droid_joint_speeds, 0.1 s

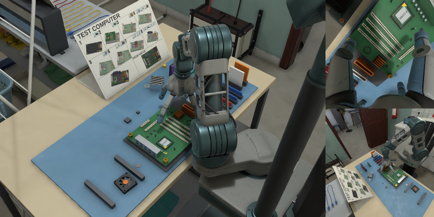R joints -55 93 17 119 -3 46 -35, 422 -47 82, -1 6 -100, 100 0 -1, 160, tips 0 -93 158, 115 0 145, 0 93 158, -116 0 145. Torso joints 575. Base. Camera -167 724 1070, 46 -52 -72, -75 -66 1

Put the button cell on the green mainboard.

[0.00, 0.00, -0.05, -0.01, 0.00, 0.06, 0.00, 0.00, 0.000, 0.000, 0.000, 0.012, 0.000, -0.011, 0.000, 0.000, 0.000, 0.000, 0.000, 0.000, 0.001, 0.000, 0.000, 0.00]
